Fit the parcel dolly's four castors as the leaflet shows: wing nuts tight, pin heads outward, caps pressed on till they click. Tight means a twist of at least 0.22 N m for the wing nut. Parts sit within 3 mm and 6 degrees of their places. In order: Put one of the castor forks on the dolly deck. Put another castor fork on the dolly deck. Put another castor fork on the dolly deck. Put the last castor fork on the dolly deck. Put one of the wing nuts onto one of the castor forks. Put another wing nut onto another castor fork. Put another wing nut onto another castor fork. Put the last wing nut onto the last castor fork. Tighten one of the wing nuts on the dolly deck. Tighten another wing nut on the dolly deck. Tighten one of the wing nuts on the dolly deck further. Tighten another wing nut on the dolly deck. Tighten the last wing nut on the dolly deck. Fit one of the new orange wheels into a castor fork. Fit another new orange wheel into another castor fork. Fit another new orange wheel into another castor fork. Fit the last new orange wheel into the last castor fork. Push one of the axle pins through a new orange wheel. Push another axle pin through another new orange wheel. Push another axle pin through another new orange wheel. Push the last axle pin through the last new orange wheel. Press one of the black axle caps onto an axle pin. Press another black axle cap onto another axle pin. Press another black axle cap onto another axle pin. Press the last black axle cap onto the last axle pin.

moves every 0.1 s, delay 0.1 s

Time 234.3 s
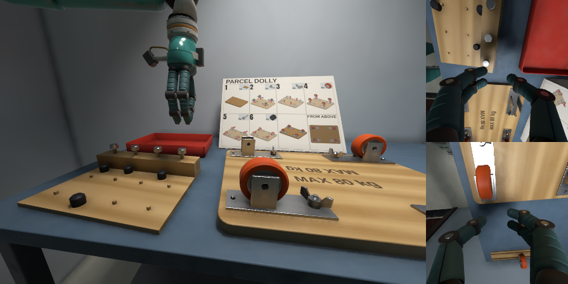C515 R606508288515599500514498599035t500473646i512526647m488526647e635446224 L482504332500600500511500599033t500526646i512475647m488475647e414454305

R550500510499500495500
R550501510499500495500
R550501510499500495500
R549502510499500495500
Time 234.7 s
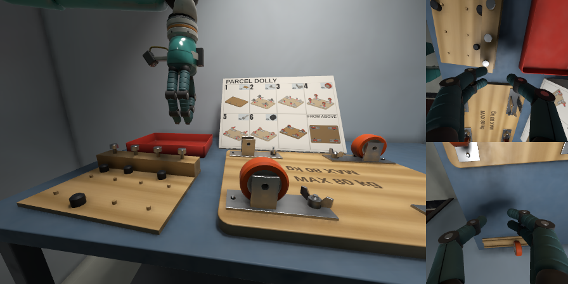C515 R629508293522598498514499599035t500473646i512526647m488526647e635446222 L482504332500600500511500599033t500526646i512475647m488475647e414454305

R550502511500500495500
R550502511500500495500
R549502510499500495500
R549502510499500495500e499505513
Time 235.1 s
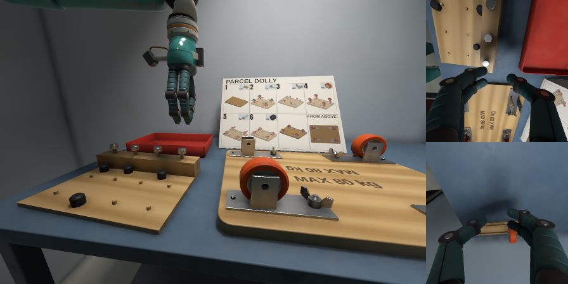C515 R651509297528596497514499599035t500473646i512526647m488526647e635448225 L482504332500600500511500599033t500526646i512475647m488475647e414454305

R549502511499500495500
R550502511499499495500
R548504510499499495500
R540502509500500495500
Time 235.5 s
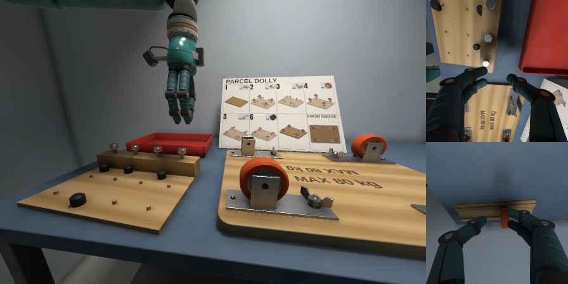C515 R673510302534594495514501599035t500473646i512526647m488526647e635452232 L482503332500600500511500599033t500526646i512475647m488475647e414454305

R531502507
R517501504500500498500
R505500502
hold
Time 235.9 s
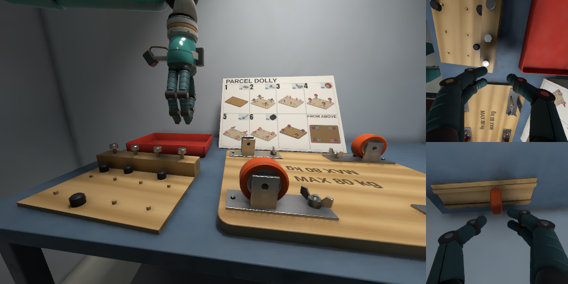C515 R686511304537593494514501599035t500473646i512526647m488526647e633456240 L482503332500600500511500599033t500526646i512475647m488475647e414454305

hold
hold
hold
R499513500
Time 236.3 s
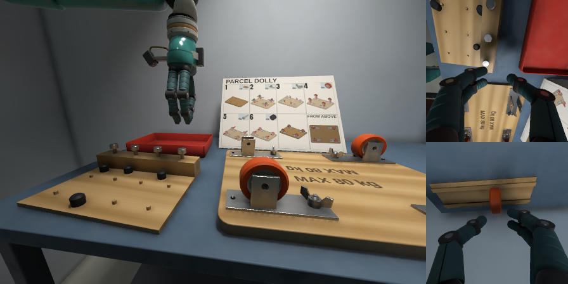C515 R687511305538592494514500599035t500473646i512526647m488526647e633456240 L482503332500600500511500599033t500526646i512475647m488475647e414454305

R498524499501499499500
R498525500
R499517500500499500500
R499510500
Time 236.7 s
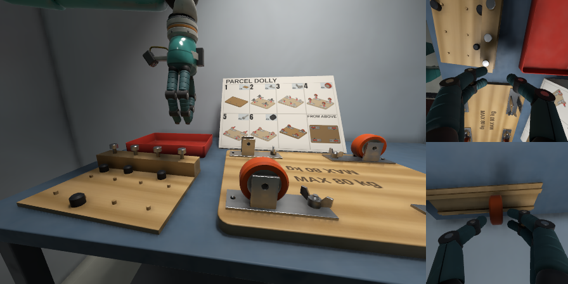C515 R686520305539592495513500599035t500473646i512526647m488526647e634458239 L482503332500600500511500599033t500526646i512475647m488475647e414454305

hold
hold
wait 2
Rt500505500i500495500m500495500
Ri500494500m500494500
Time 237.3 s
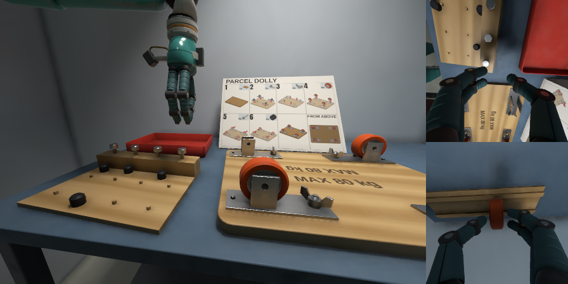C515 R686521304539592495512500599035t500473646i512526647m488526647e634459239 L482503332500600500511500599033t500526646i512475647m488475647e414454305

Rt500505500i500494500
Rt500505500i500494500m500494500
Rt500505500i500494500m500494500
Rt500505500i500494500m500494500
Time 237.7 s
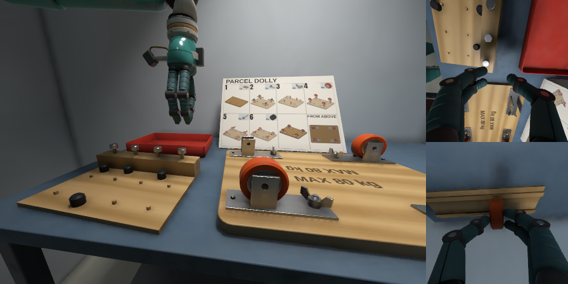C515 R686521304539592495512500599022t500479646i512519647m488519647e634459239 L482503332500600500511500599033t500526646i512475647m488475647e414454305

Rt500502499i500498499m500499499
Rt500506497i500495497m500496498
Rt500510496i500493497m500493497
Rt500512496i500491497m500491497
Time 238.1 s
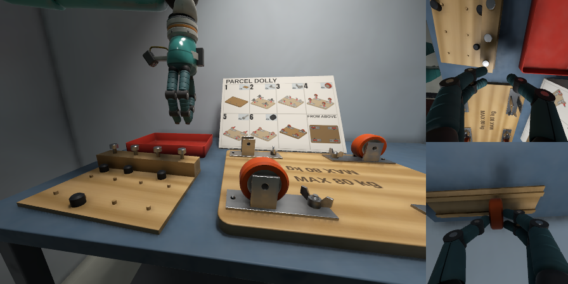C515 R686521304539592495512500599020t500480646i512517647m488518647e634458239 L482504332500600500511500599033t500526646i512475647m488475647e414454305

hold
Rt500511496
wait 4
R491490503
R480480506500500502500
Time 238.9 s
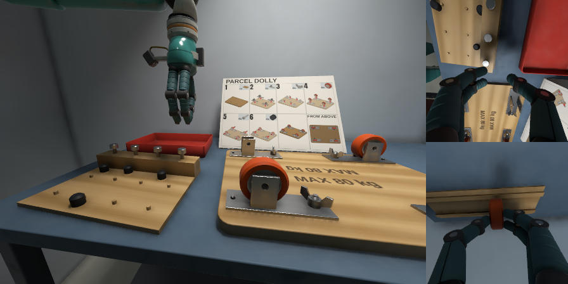C515 R685521304539592495512500599019t500481645i512517647m488517647e634459239 L482503332500600500511500599033t500526646i512475647m488475647e414454305

R467480509501500503500
R456485511501500504500
R452487513500500505500
R451489513500500505500e497494506
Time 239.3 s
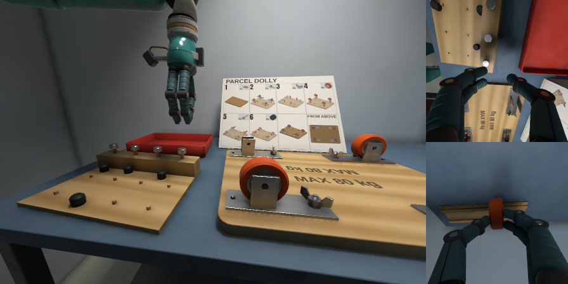C515 R669513309534594496512499599019t500481645i512517647m488517647e634455238 L482503332500600500511500599033t500526646i512475647m488475647e414454305

R450489513501500505500e497494508
R450488513501500505500e496495509
R451490513500500505500
R451489513500500505500
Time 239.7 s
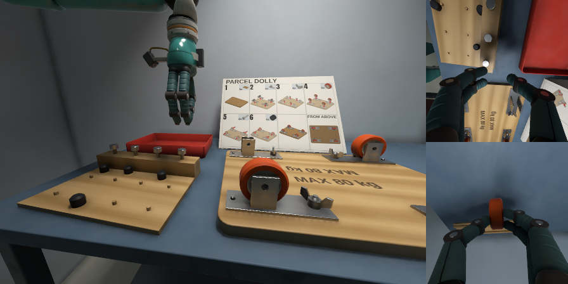C515 R647508315528596497512499599019t500481645i512517647m488517647e633453241 L482504332500600500511500599033t500526646i512475647m488475647e414454305

R450489513500500505500
R450489514501500505500
R450490514501500505500
R450490513500500505500
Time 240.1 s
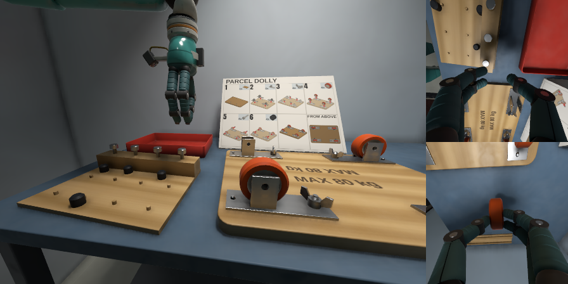C515 R625503320521598498512499599019t500481645i512517647m488517647e630454248 L482504332500600500511500599033t500526646i512475647m488475647e414454305

R450491513500500505500
R450491513501500505500e486497524
R450491513501500505500
R450491513501500505500
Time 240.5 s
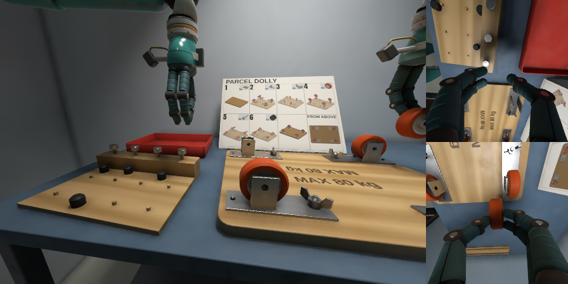C515 R603500326514599499512500599019t500481645i512517647m488517647e625454258 L482504332500600500511500599033t500526646i512475647m488475647e414454305

R451493513500500505500
R451492514500500505500
R449492514501500505500
R450493513501500505500e477499523
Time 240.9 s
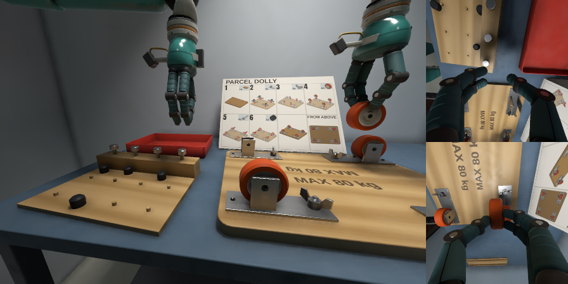C515 R581497332507600499513500599019t500481645i512517647m488517647e616455269 L482504332500600500511500599033t500526646i512475647m488475647e414454305

R450494513501500505500e474498524
R450495513501500505500e473497522
R449496513501500505500
R450498513501500505500
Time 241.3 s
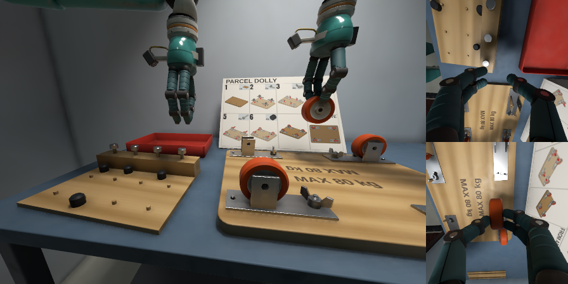C515 R558494337499600500513500599019t500481645i512517647m488517647e605454279 L482503332500600500511500599033t500526646i512475647m488475647e414454305

R450500513501500505500
R450501514501500505500
R451507513501500504500
R455513512501500504500
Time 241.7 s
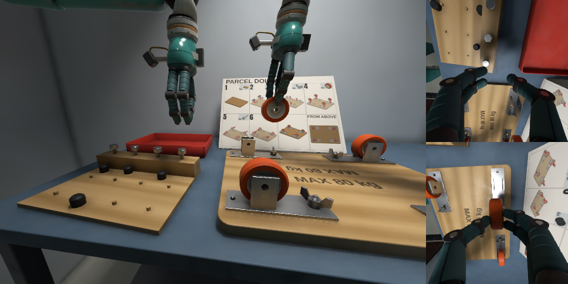C515 R536494343492600501513500599019t500481645i512517647m488517647e590455288 L482504332500600500511500599033t500526646i512475647m488475647e414454305

R470519508501500504500
R485521504
R495513501500500502500e500504501
R499504500500500501500
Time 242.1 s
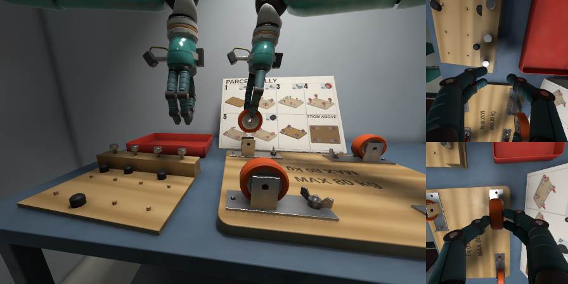C515 R524502346488599502513500599019t500481645i512517647m488517647e581459292 L482504332500600500511500599033t500526646i512475647m488475647e414454305

hold
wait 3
R500500500
R500501500
R500504501
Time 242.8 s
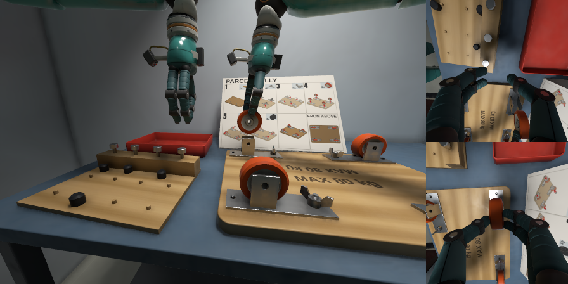C515 R524502346488599502513500599019t500481645i512517647m488517647e582458292 L482503332500600500511500599033t500526646i512475647m488475647e414454305

R501507502500501500500
R501506501
hold
hold
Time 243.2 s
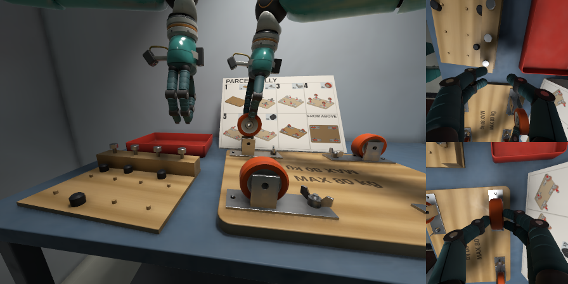C515 R524504347488599502514500599019t500481645i512517647m488517647e582460292 L482503332500600500511500599033t500526646i512475647m488475647e414454305

R500499500
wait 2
R500502500
R500505499
R500508499
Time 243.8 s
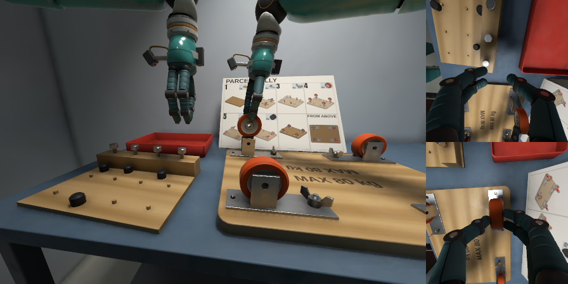C515 R524505347488599502514500599019t500481645i512517647m488517647e582460292 L482503332500600500511500599033t500526646i512475647m488475647e414454305

R500507500
R500504500
hold
R500500500
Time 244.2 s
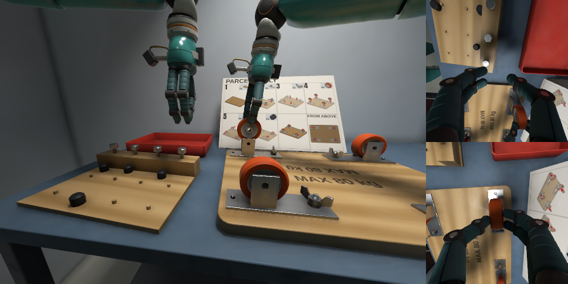C515 R524507346488599502514500599019t500481645i512517647m488517647e582461292 L482503332500600500511500599033t500526646i512475647m488475647e414454305

hold
R500502500
R499512500
R499521499
R500522500
R501517500501501500500
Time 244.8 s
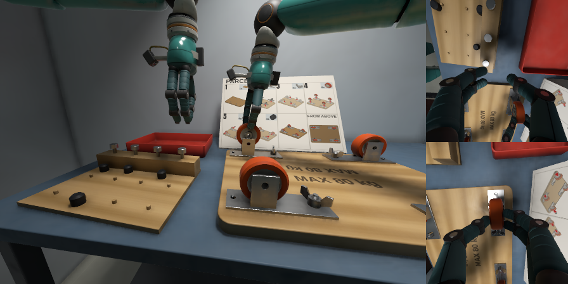C515 R524512346488599502514500599019t500481645i512517647m488517647e583464292 L482503332500600500511500599033t500526646i512475647m488475647e414454305

R500509500
R500503500500500500500
hold
hold
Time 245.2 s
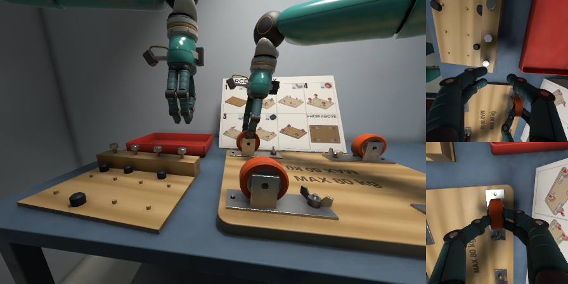C515 R524516347488599503514499599019t500481645i512517647m488517646e583466292 L482503332500600500511500599033t500526646i512475647m488475647e414454305

R500501499
hold
hold
R500501500t500508497i500493498m500494498
Rt500503499i500498499m500498499
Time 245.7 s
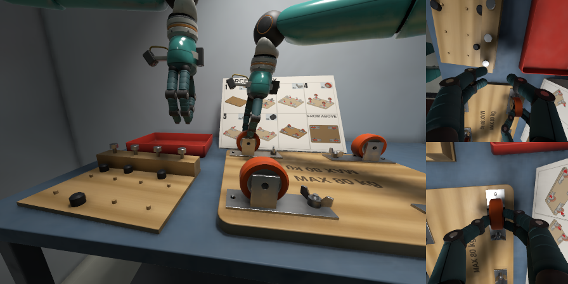C515 R524516346488599503514499599019t500481645i512517647m488517646e583466292 L482503332500600500511500599033t500526646i512475647m488475647e414454305

Rt500499500i500501500m500501500
Rt500498500i500502500m500502500
Rt500497500i500503500m500504501
hold
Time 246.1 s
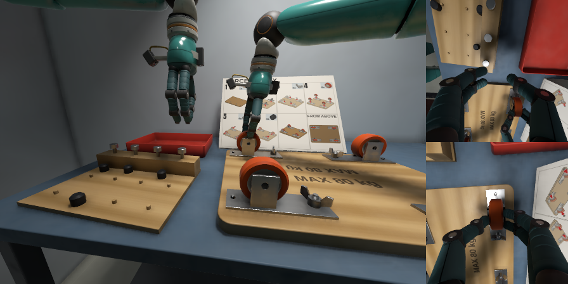C515 R524516346488599503514499599022t500479646i512519647m488518646e583466292 L482503332500600500511500599033t500526646i512475647m488475647e414454305

Rm500504501
Ri500502500
hold
hold
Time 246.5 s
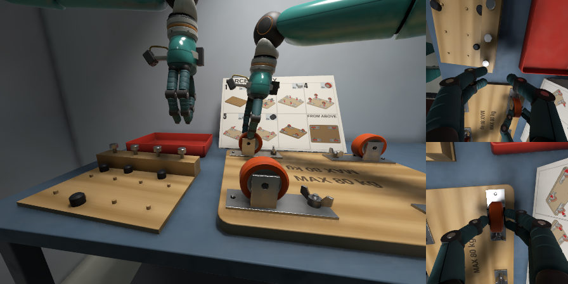C515 R524517346488599502514499599027t500477646i512521647m488522647e583466292 L482503332500600500511500599033t500526646i512475647m488475647e414454305

hold
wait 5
R504500499
R507500499
hold
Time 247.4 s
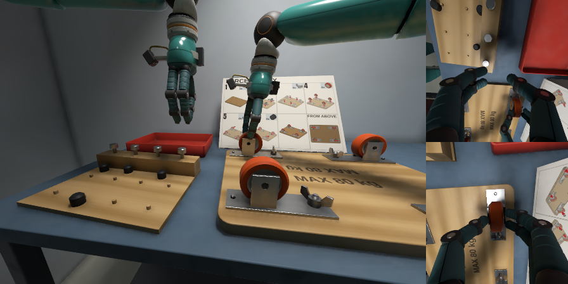C515 R525517346488599502514499599028t500477646i512522647m488522647e584466292 L482503332500600500511500599033t500526646i512475647m488475647e414454305

R501500500
hold
hold
Rt500505500i500494500m500495500
hold
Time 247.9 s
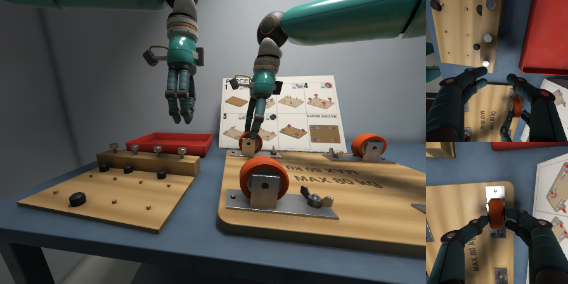C515 R526517346488599502514499599028t500477646i512522647m488522647e585467291 L482503332500600500511500599033t500526646i512475647m488475647e414454305

Rt500505500i500494500m500495500
Rt500500499i500499500m500494500
Rt500504499i500497499m500498499
Rt500509497i500494498m500495498
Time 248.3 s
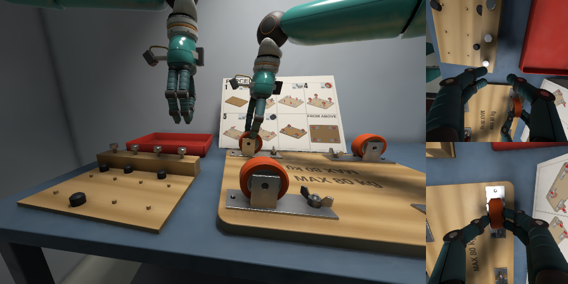C515 R526517346488599502514499599021t500479646i512518647m488518647e585467291 L482503332500600500511500599033t500526646i512475647m488475647e414454305

Rt500513496i500491497m500493497
Rm500492497
Rt500512496i500490496m500491497
Rt500511496
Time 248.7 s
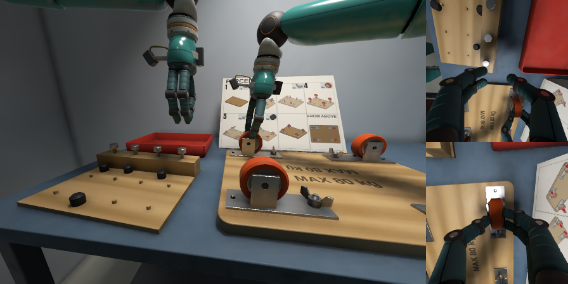C515 R526517346488599502514499599019t500481646i512518647m488518647e585467291 L482503332500600500511500599033t500526646i512475647m488475647e414454305

hold
hold
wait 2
R498499500
R497498500
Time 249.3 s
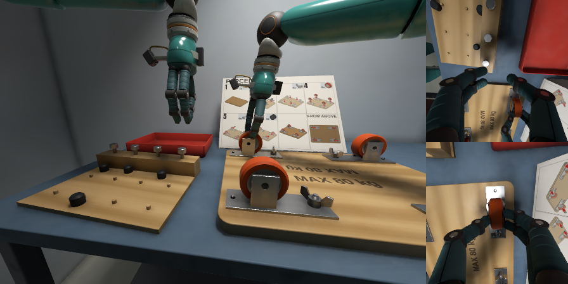C515 R526517346488599502514499599019t500481646i512517647m488518647e585467291 L482503332500600500511500599033t500526646i512475647m488475647e414454305

R496499500
R497501500
hold
hold
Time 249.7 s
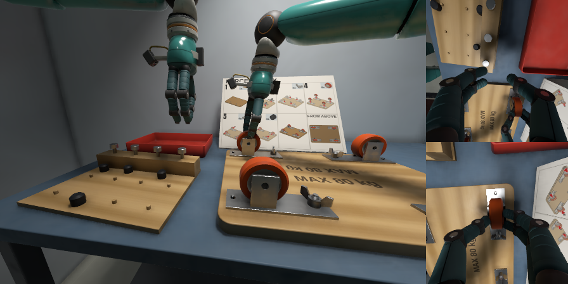C515 R525516346488599502514499599019t500481646i512517647m488517647e584466292 L482503332500600500511500599033t500526646i512475647m488475647e414454305

Rt500509497i500493498m500494498
Rt500503499i500498499m500498499
Rt500499500i500501500m500501500
Rt500498500i500502500m500502500
Rt500497500i500503500m500504501
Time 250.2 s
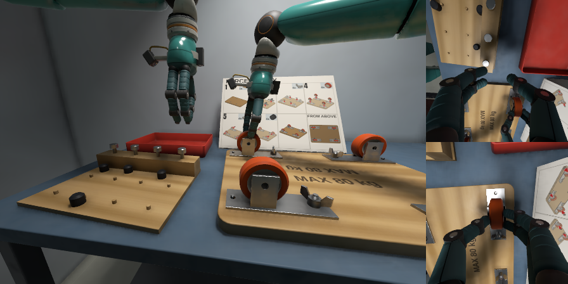C515 R525516346488599502514499599021t500480646i512518647m488518646e584466292 L482503332500600500511500599033t500526646i512475647m488475647e414454305

Ri500503500
Rm500504501
hold
hold
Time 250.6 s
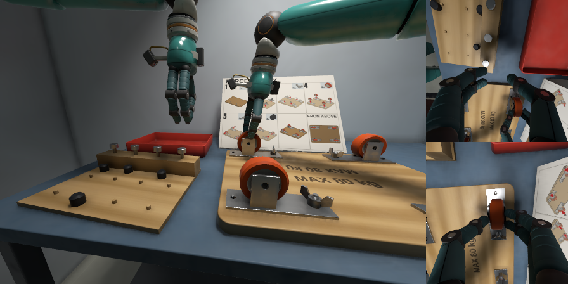C515 R525517346488599502514499599027t500477646i512521647m488521647e584467292 L482503332500600500511500599033t500526646i512475647m488475647e414454305

hold
hold
hold
hold
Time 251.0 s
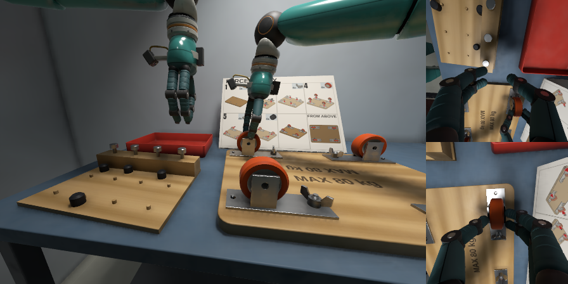C515 R525517346488599502514499599028t500477646i512522647m488522647e584467292 L482503332500600500511500599033t500526646i512475647m488475647e414454305

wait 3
R502486499t500496500i500504500m500504500 L486504502492501489500t500499500i500501500m500501500
R507473495500500499500 L472507503484502479500t500490497i500508498m500508498
R519473486500500497500 L465509503482503475500t500496500i500504500m500504500
R533480478499500496500e530486486 L467510503482503474500t500492498i500507498m500507498
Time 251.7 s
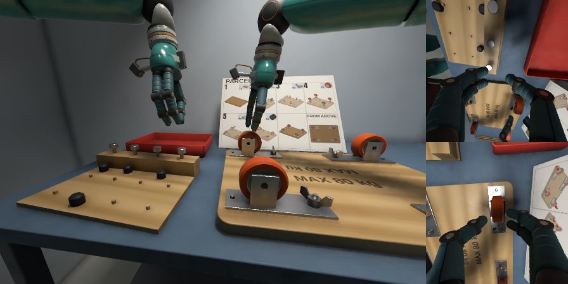C515 R527509344489599503514499599034t500474646i512525647m488525647e585464291 L475505332520597485514512598025t500521644i512479646m488479646e405458302

R542486474499500496500e538488480 L468510503482502473500t500483493i500514495m500514495
R543490472499500497500e538493478 L468510503482502474500t500496499i500503499m500503499
R542493472498500496500e536495476 L468511503482502474500t500506503i500496502m500496502
R542493473498500496500e533494475 L469510502483502474500
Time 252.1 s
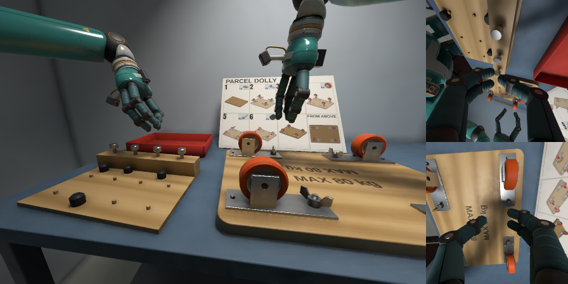C515 R545504333494600502514499599035t500473646i512526647m488526647e600459284 L461509333554574461526530592007t500511642i512487644m488487644e391469294

R539496475498500497500e529494475 L473510501485502476500
R534497478499500497500 L478508501488502480500
R520497487499500498500 L488504501493501489500t500501500i500499500
R507501495 L496504499497500497500
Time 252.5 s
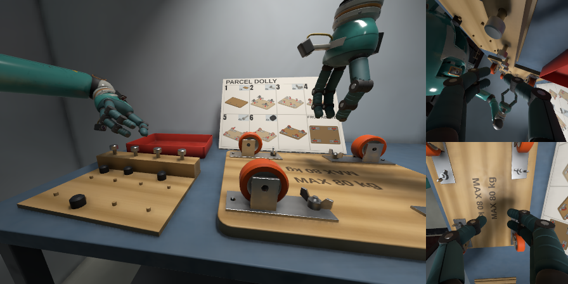C515 R561502323499600501514499599035t500473646i512526647m488526647e613457272 L451512333573544448539536585023t500521646i512481647m488481647e391480292

L500500500
hold
hold
hold
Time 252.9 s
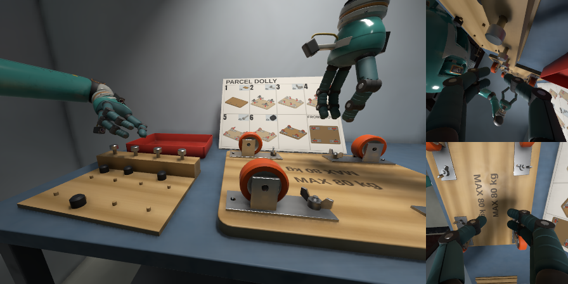C515 R562502322500600500514500599035t500473646i512526647m488526647e615457271 L451512333574542447539537584023t500521646i512480646m488481647e391482292

L500510498
L500519496500499500500
L500519497
L500514499
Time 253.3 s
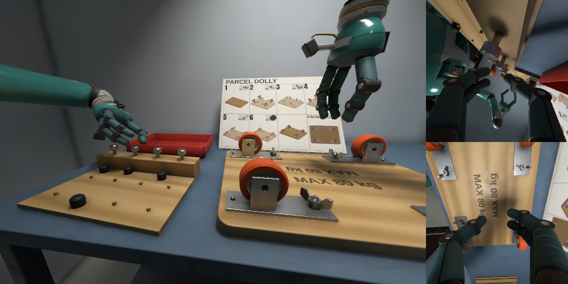C515 R562502322500600500514500599035t500473646i512526647m488526647e615457271 L451517332574542448539537584023t500521646i512480646m488481647e391484291

L500508500
hold
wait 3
Lt500495500i500505500m500505500
hold
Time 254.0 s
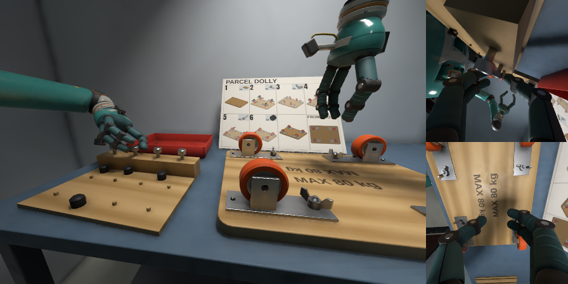C515 R562502322500600500514500599035t500473646i512526647m488526647e614457271 L451520332574542448538537585023t500521646i512480646m488481647e391485291

Lt500495500m500505500
Lt500495500i500505500m500505500
Lt500495500i500505500m500505500
Lt500500499i500500499m500505500
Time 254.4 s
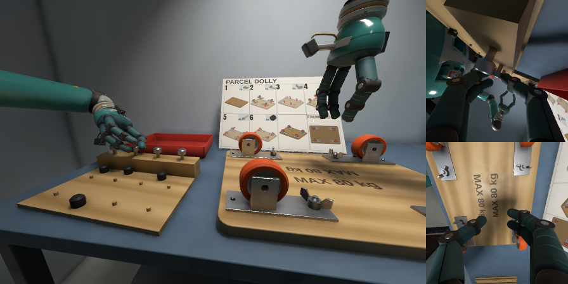C515 R562502322500600500514500599035t500473646i512526647m488526647e614457271 L451520332574542448538537585012t500515646i512485647m488487647e391485291

Lt500501499i500500499m500505500
Lm500505500
Lm500505500
Lt500496499i500503499m500503499
